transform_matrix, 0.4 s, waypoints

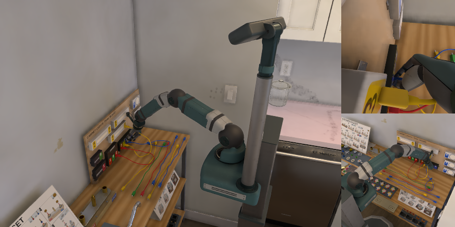R 755 -200 905, 54 45 -71, -13 -79 -60, 0, tips 10 38 122, 16 58 126, 6 45 63. Camera -152 1131 1940, 37 -81 -47, -91 -41 0
matrix: 0.832 -0.133 0.538 0.755 -0.418 -0.789 0.450 -0.200 0.365 -0.599 -0.713 0.905; gripper: 0.000; thumb: 0.010 0.038 0.122; index: 0.016 0.058 0.126; middle: 0.006 0.045 0.063

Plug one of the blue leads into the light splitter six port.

matrix: 0.831 -0.130 0.541 0.756 -0.415 -0.793 0.447 -0.199 0.371 -0.596 -0.712 0.903; thumb: 0.018 0.063 0.112; index: 0.022 0.027 0.111
